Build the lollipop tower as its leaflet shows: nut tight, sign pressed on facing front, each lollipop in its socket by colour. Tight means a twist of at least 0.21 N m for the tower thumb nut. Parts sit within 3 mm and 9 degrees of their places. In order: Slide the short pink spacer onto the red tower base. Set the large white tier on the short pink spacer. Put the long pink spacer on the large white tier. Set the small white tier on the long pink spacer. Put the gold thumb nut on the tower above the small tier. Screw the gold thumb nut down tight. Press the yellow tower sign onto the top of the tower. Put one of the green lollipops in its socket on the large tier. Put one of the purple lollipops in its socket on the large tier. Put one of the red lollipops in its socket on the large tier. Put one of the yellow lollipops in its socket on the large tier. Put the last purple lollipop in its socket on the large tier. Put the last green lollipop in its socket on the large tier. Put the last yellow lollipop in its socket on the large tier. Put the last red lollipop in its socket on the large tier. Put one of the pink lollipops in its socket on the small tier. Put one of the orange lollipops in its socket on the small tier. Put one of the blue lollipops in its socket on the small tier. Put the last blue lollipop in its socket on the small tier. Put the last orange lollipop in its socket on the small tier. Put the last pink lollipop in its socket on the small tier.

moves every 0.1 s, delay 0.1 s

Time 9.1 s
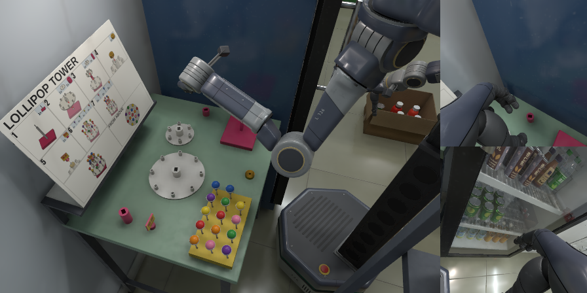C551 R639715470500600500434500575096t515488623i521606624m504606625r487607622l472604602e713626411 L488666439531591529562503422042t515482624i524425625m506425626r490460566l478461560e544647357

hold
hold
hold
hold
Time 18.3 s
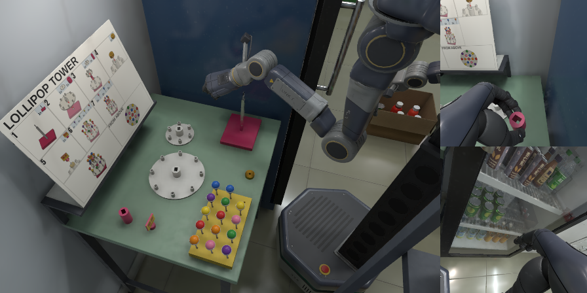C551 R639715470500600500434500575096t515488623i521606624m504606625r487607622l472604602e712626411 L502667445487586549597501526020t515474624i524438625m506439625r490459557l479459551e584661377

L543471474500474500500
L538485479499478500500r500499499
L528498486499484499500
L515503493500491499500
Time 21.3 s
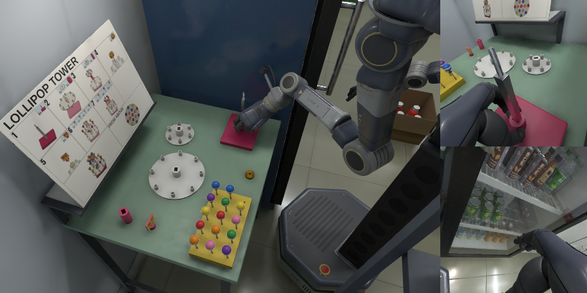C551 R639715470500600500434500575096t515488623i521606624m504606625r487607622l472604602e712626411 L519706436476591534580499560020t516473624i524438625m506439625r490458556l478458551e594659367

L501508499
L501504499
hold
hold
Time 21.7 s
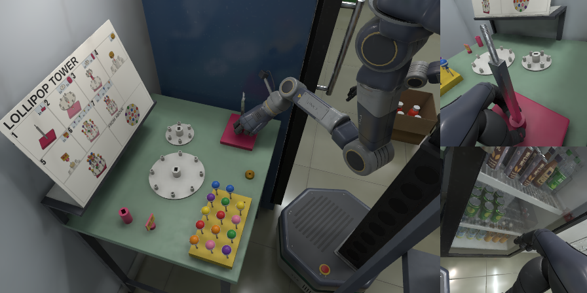C551 R639715470500600500434500575096t515488623i521606624m504606625r487607622l472604602e712626411 L519708436475591534580499560020t516474624i524438625m506439625r490458556l478458551e594659367

Lt500491498i499504499m500505498
L501499499t499500500i500501500m500501500
L501495498t500501500i500498500m500498500
L502490495t500502500i500497500m500497500e507499499
L503484484501499500500t500503500i500496500m500496500
L500481473501498500500t500507500i500492500m500489500r500501502l500501501
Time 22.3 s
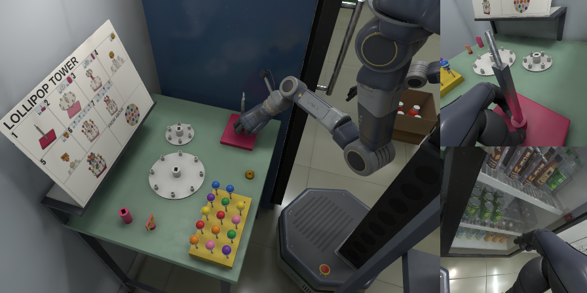C551 R639715470500600500434500575096t515488623i521606624m504606625r487607622l472604602e712626411 L520705434476591534580499560026t516476624i524435625m507436625r490458556l478458551e597658365

L487482463501497501500i500491500m500489500r500503503l500502505
L473486457501495502500t499503500i499493500r500501506l500501504
L462491458501494502500r500501504l501502504
L456495462502495502500r500500503l501501504
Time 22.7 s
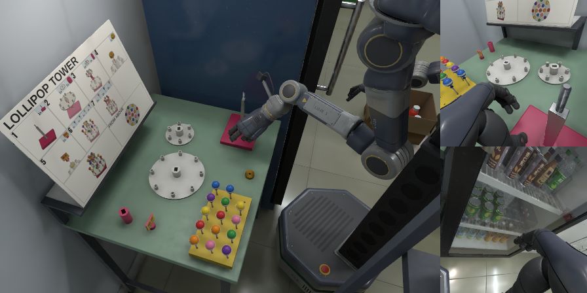C551 R639715470500600500434500575096t515488623i521606624m504606625r487607622l472604602e712626411 L512698417472590534576499565042t515482624i524425625m507425625r490460561l478460555e604656364

L453499466502494502500r500500502l501501504
L452501468501493502500r500500502
L450502471501493503500r500500502
L450504472502492503500r500500502
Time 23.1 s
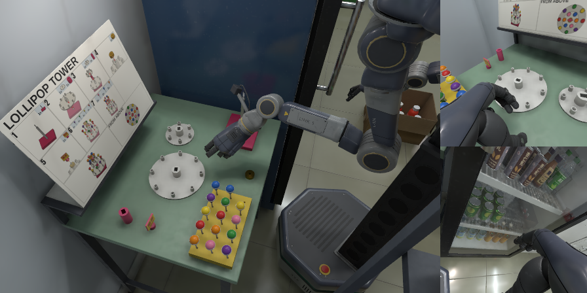C551 R639715470500600500434500575096t515488623i521606624m504606625r487607622l472604602e712626411 L490698402467588533570499571042t515482624i524425625m507425625r490460564l479461559e597660372

L450506474502491503500
L451507477502490504500r500500501
L461507483502490504500
L474507490501492503500
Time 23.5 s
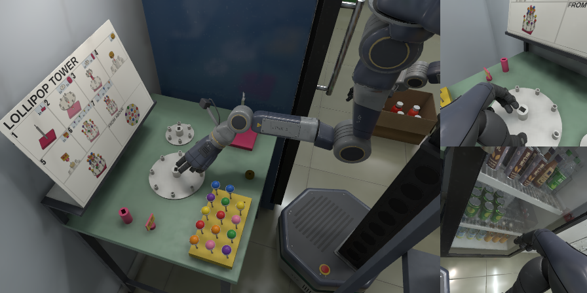C551 R639715470500600500434500575096t515488623i521606624m504606625r487607622l472604602e712626411 L468701391458585531560500580042t515482624i524425625m507425625r490460566l479461559e582661381

L488504496500495502500
hold
L501499500
hold
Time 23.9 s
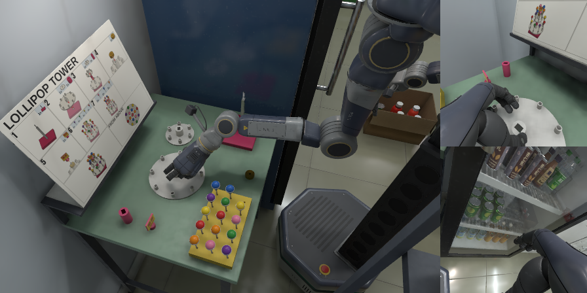C551 R639715470500600500434500575096t515488623i521606624m504606625r487607622l472604602e712626411 L463702389455584529555500584042t515482624i524425625m507425625r490460566l479461559e579661382

L500501500t500496500i500504500m500505500
L500511501501500500500t500495500i500505500
L500520502t500495500i500505500m500505500
L501518502t500496500i500505500m500506500
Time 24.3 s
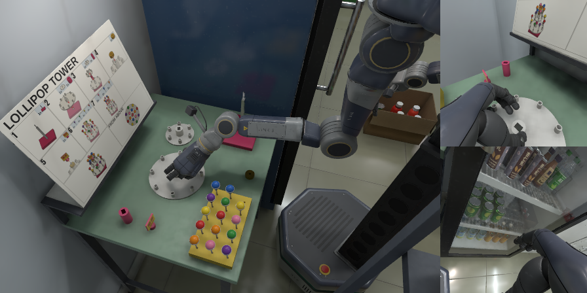C551 R639715470500600500434500575096t515488623i521606624m504606625r487607622l472604602e712626411 L463707389455584530555500584033t515477624i524429625m507430625r490460566l479461559e579661382

L501511501t500496500i500505500m500505500
Lt500496500i500505500m500506500
Lt500500499i500505500m500506500
Lt500501500i500505500m500506500
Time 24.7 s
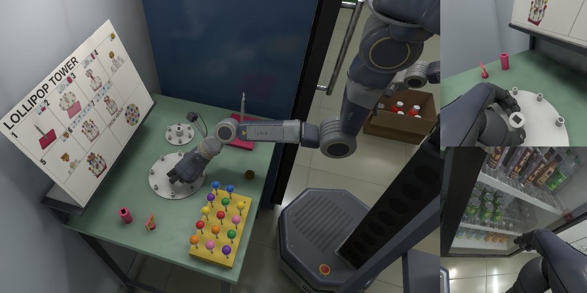C551 R639715470500600500434500575096t515488623i521606624m504606625r487607622l472604602e712626411 L463710390455584530555500584025t515475625i524435625m507435626r490460566l479461559e579661383

Li500505500m500500499
Li500506500
Lt500497499i500501499m500503499
Lt501487497i499505498m499508498r500499499l500499499
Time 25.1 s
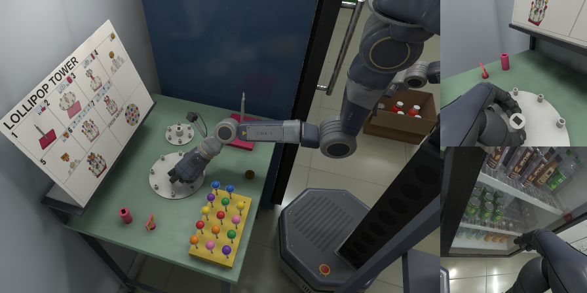C551 R639715470500600500434500575096t515488623i521606624m504606625r487607622l472604602e712626411 L463710389455584530555500584024t515477625i524439626m507437625r490460566l479461559e579661383

Lt502478494i498509496m499512496r500500497l500500498
L500497500t502478494i498510497l501500497
L500493499r500500497l501500497
L500487500r500500497
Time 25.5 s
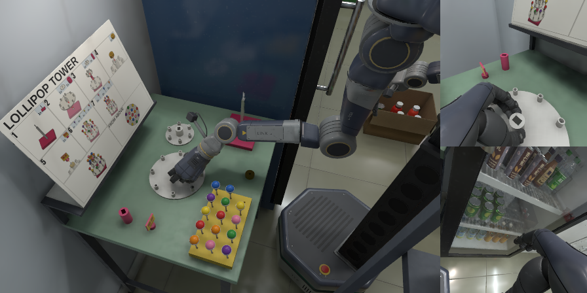C551 R639715470500600500434500575096t515488623i521606624m504606625r487607622l472604602e712626411 L463709390455584530555500584020t515475624i524439625m506439625r490460563l479461557e579661383

L502481500r500500497l500500498
L507471503500501501500t502479494i498511496m500511495r500500497l500500498
L512461507t502476493i498512496m500512495l500500498
L520454513500501500500t502473491i498513495m499513494r500499498l500499498
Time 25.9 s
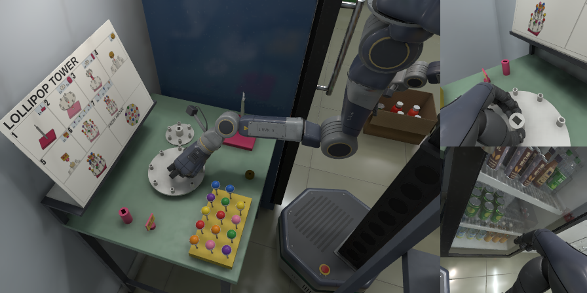C551 R639715470500600500434500575096t515488623i521606624m504606625r487607622l472604602e712626411 L465699390454584530555500583020t515475624i523440625m506439625r491460559l479461554e581661381

L526451518500502500500t503472491i498514495m499514494r499499498l500499498
L530452521500502500500
L532454523500502500500r500499499l500499499
L534457525500502500500
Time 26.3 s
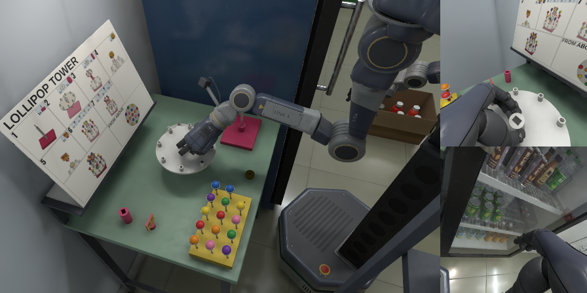C551 R639715470500600500434500575096t515488623i521606624m504606625r487607622l472604602e712626411 L477678399455584531557500582020t515474624i524440625m506439625r490459557l479460552e586661378

L536459527501503500500
L538462529500504499500t503472490i498513495m499514493r499499499l500499499
L539466531500504499500
L541472534500504500500
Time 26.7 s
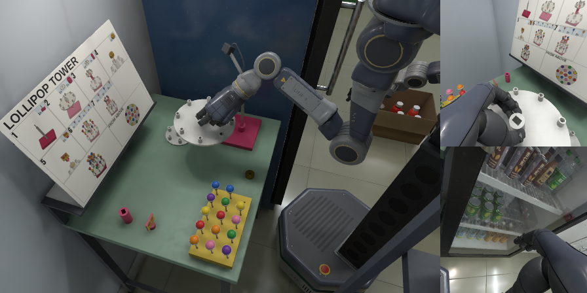C551 R639715470500600500434500575096t515488623i521606624m504606625r487607622l472604602e712626411 L493661411457584533561500579019t515474624i524440625m507439625r490458556l478458551e585661377

L542477536500505500500
L542486538500507500500
L541496538500508500500
L533506531500508499500
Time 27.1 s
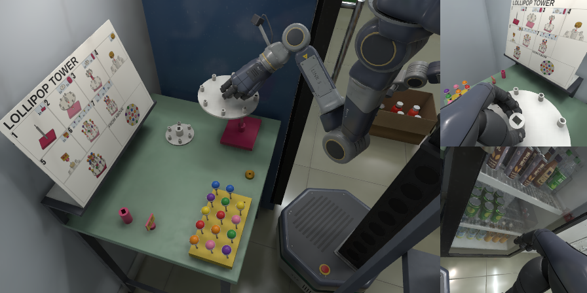C551 R639715470500600500434500575096t515488623i521606624m504606625r487607622l472604602e712626411 L511653427459584537568501574019t515474624i525440625m507439625r490458556l478458551e583661378

L522512521501507499500
L511510511501505500500
L503503503500502500500
hold
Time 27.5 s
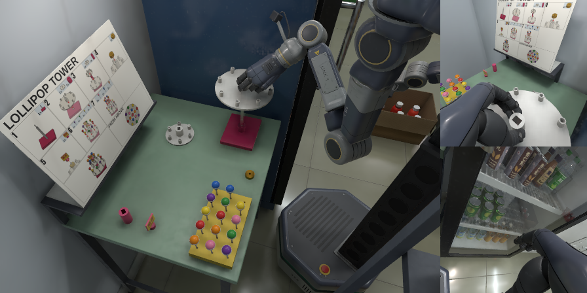C551 R639715470500600500434500575096t515488623i521606624m504606625r487607622l472604602e712626411 L519657436463584540574500568019t515474624i525440625m507439625r490458556l478458551e584661376

hold
hold
hold
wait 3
L500505500498499498500
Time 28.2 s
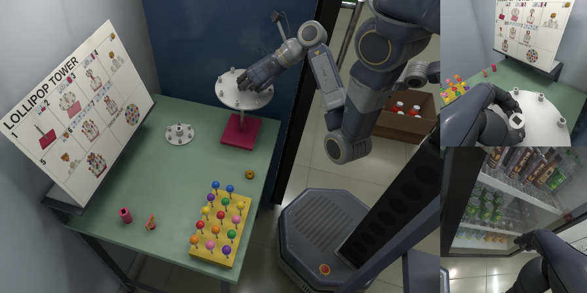C551 R639715470500600500434500575096t515488623i521606624m504606625r487607622l472604602e712626411 L519657436463584540574500568019t515474624i525440625m507439625r490458556l478458551e584661376

L499513500497498496500
L499518500498498497500
L500520499
L501519499
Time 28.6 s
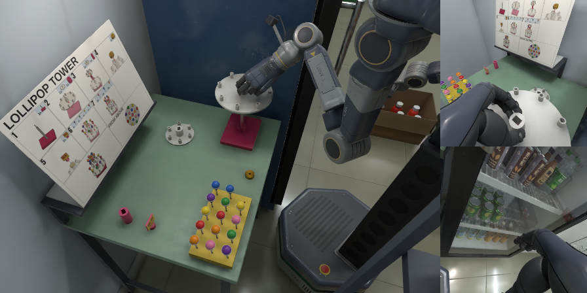C551 R639715470500600500434500575096t515488623i521606624m504606625r487607622l472604602e712626411 L519663436466586537572499569019t515474624i525440625m507439625r490458556l478458551e584661375

L501519499
L500526500
L500534500
L500537499
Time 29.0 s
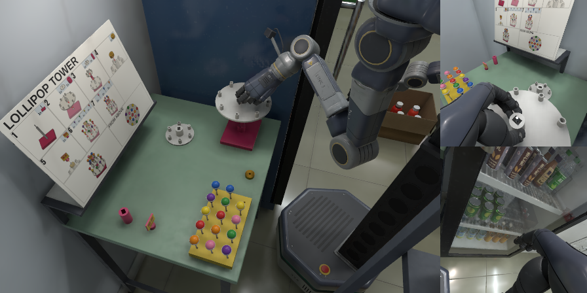C551 R639715470500600500434500575096t515488623i521606624m504606625r487607622l472604602e712626411 L519675436466586537572499569019t515474624i525440625m507439625r490458556l478458551e588660370

L501538499
L501538499
L500535499
L500525499t504472491m499515493r500499500
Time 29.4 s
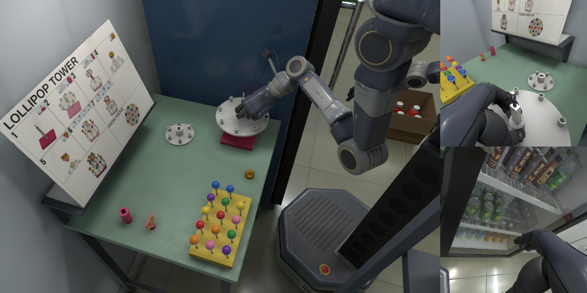C551 R639715470500600500434500575096t515488623i521606624m504606625r487607622l472604602e712626411 L519692436466586536572499569019t515474624i525440625m507439625r490458556l478458551e591660366

L501515499
L501507499
L501503500
hold
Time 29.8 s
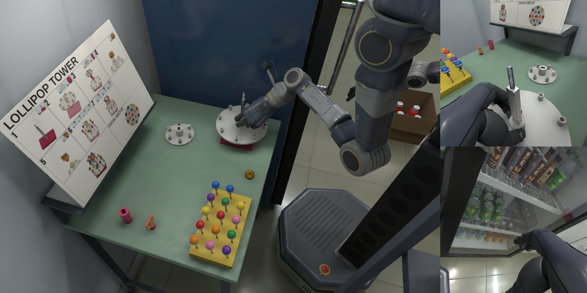C551 R639715470500600500434500575096t515488623i521606624m504606625r487607622l472604602e712626411 L519698436465586537572499569019t516474624i525440625m507439625r490457556l478458551e591659366

hold
L500499499
hold
Lt503478493i497510496m499511495
Lt501493499i499504499m500504499
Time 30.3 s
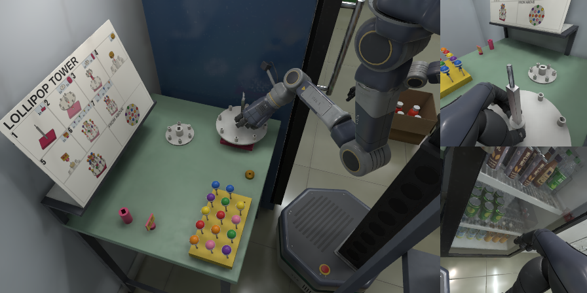C551 R639715470500600500434500575096t515488623i521606624m504606625r487607622l472604602e712626411 L519699436466586537572499569020t516474624i524440625m507439625r490457556l478458551e591659366

L500497500t500501500i500499500m500499500
L500491500t500502500i501498500m500498500
L501485498t500502500i500497500m500497500
L505482492t500503500i500496500m500496500
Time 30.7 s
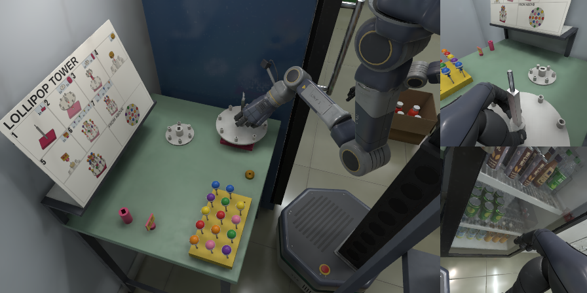C551 R639715470500600500434500575096t515488623i521606624m504606625r487607622l472604602e712626411 L519695436465586537572499569025t516477625i525438625m507437626r490457556l478458551e591659366

L506482483t500509500i500487500m500487500r500501502l500502504
L499481469500499500500t500505500r500502506l500501503
L488482456499497500500t499502500i499492500r500501504l501502506
L476487453499497500500m500498500l501500503
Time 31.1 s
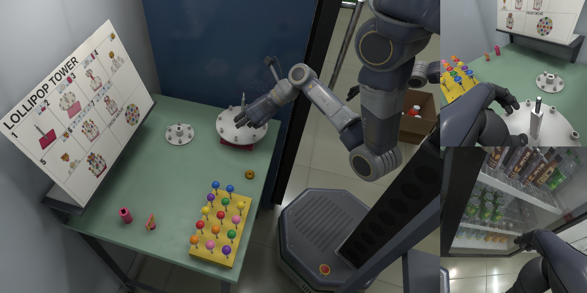C551 R639715470500600500434500575096t515488623i521606624m504606625r487607622l472604602e712626411 L518687423465587535571500571043t515483625i524425626m507425626r490459561l478460555e598657360

L466494453500497500500r500500502l500500503
L460499455500497500500t500499500l500500502
L457501457499497499500r500500502
L455503459499496499500r500500502
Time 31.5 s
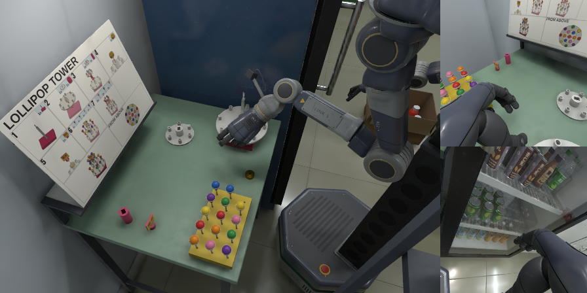C551 R639715470500600500434500575096t515488623i521606624m504606625r487607622l472604602e712626411 L501686402465587534568499574042t515482625i523425626m507424626r490459563l478460558e602657363

L454504461499496500500r500500502l501500501
L453505462499496500500r500500502
L453506462499495500500
L452506463499495500500r500501501l500501501
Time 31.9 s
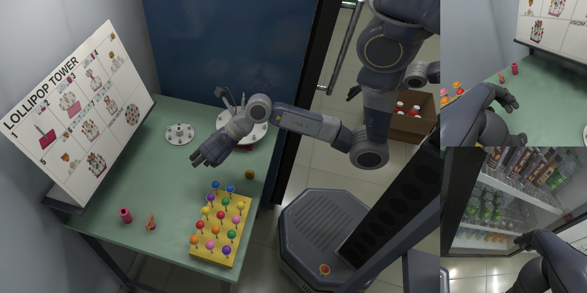C551 R639715470500600500434500575096t515488623i521606624m504606625r487607622l472604602e712626411 L480688385463588530563499578042t515482625i523425626m507424626r490459565l479460559e592661376

L451506465499495500500r500501501
L451507466499495499500
L451507466499494499500
L450507467499493499500
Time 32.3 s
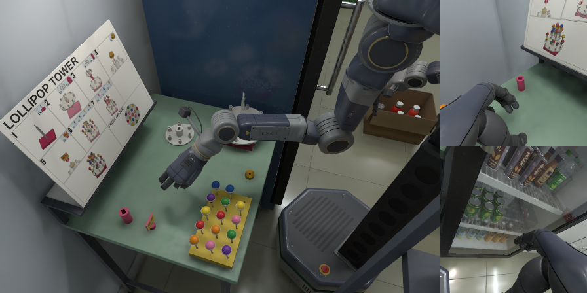C551 R639715470500600500434500575096t515488623i521606624m504606625r487607622l472604602e712626411 L459691368462589527557499582042t515482625i523425626m507424626r490460566l478461560e570660388

L450508468499493499500
L450508468498492499500
L452509470498491499500
L462509478499491499500
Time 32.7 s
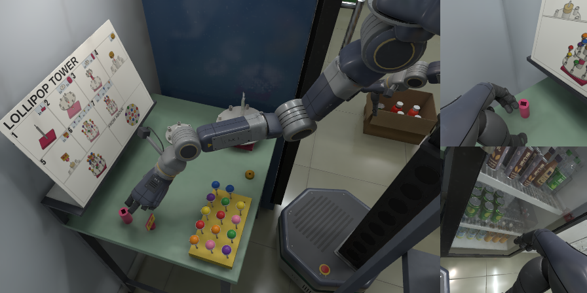C551 R639715470500600500434500575096t515488623i521606624m504606625r487607622l472604602e712626411 L435696352462590520545499589042t515482625i523425626m507424626r490460566l478461560e544650390

L474508486499492499500
L487504493498495500500
hold
L501498501
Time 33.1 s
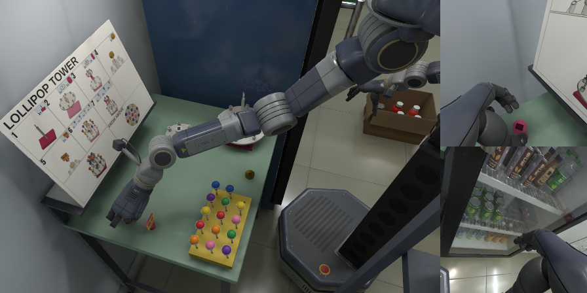C551 R639715470500600500434500575096t515488623i521606624m504606625r487607622l472604602e712626411 L429698349461591517540500592042t515482625i523425626m507424626r490460566l478461560e536644388

hold
hold
hold
L500511501t500494500i500506500m500506500
L501521502
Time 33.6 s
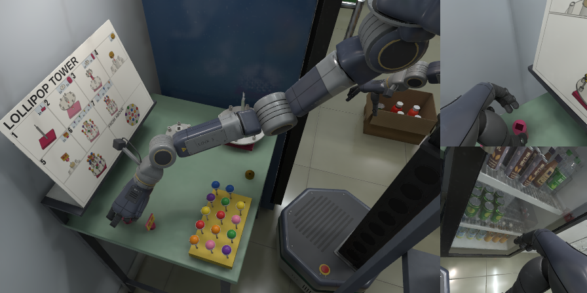C551 R639715470500600500434500575096t515488623i521606624m504606625r487607622l472604602e712626411 L429700350461591517540500592040t515481625i524426626m507426626r490460566l478461560e535644387

L501518501t500494500i500506500m500506500
L501509501t500495500i500506500m500506500
L501503500t500495500i500506500m500506500
Lt500494500i500506500m500506500
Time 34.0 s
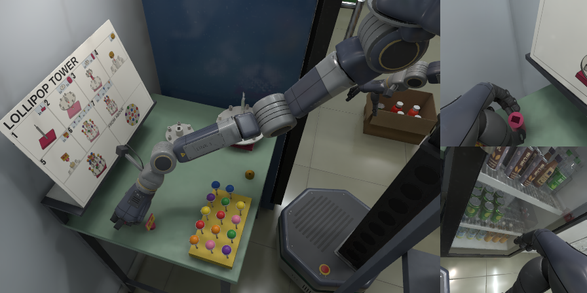C551 R639715470500600500434500575096t515488623i521606624m504606625r487607622l472604602e712626411 L429706350461591517540500592026t515474625i524434626m507433626r490460566l478461560e535644386

Lt500499500i500506500m500501500
Lt500495498i500503499m500503498
Lt501487496i499505498m499506497r500500498l501499498
Lt502479494i499507497m499509496r500500497
